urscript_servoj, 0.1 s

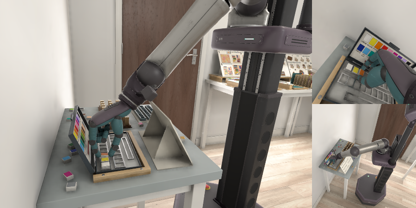R joints -35 87 -38 85 162 22 -101, 637 56 31, 9 8 -99, 96 -27 6, 8, tips 15 29 124, 15 61 126, 6 43 71, -10 41 64, -22 39 57. Torso joints 851. Base. Camera 774 505 300, -52 -81 -28, -85 53 5
servoj([-0.6184, 1.5218, -0.6578, 1.4859, 2.8352, 0.3854, -1.7625])
rq_move(234)
set_thumb([0.015, 0.029, 0.124])
set_index([0.015, 0.061, 0.126])
set_middle([0.006, 0.043, 0.071])
set_ring([-0.010, 0.041, 0.064])
set_little([-0.022, 0.039, 0.057])
set_torso([0.851])
set_base([0.000, 0.000, 0.0000])

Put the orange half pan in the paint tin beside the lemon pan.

servoj([-0.5990, 1.4915, -0.6205, 1.4351, 2.6824, 0.2331, -1.7104])
rq_move(230)
set_thumb([0.015, 0.027, 0.124])
set_index([0.015, 0.063, 0.126])
set_little([-0.021, 0.039, 0.057])
set_base([0.000, 0.000, -0.0001])
